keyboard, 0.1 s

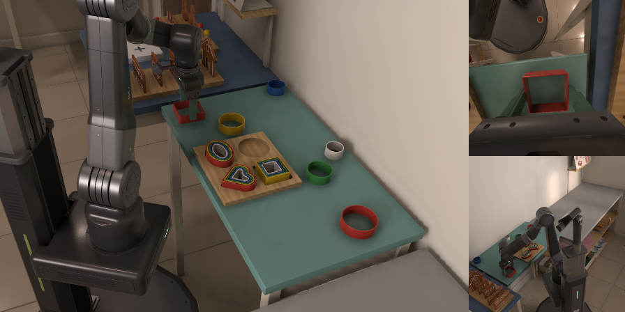R -104 842 1240, 0 100 0, -37 0 93, 77. Base. Camera 877, 3 64 77, 100 -4 0

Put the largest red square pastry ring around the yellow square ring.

> d10 r11 s11 x8
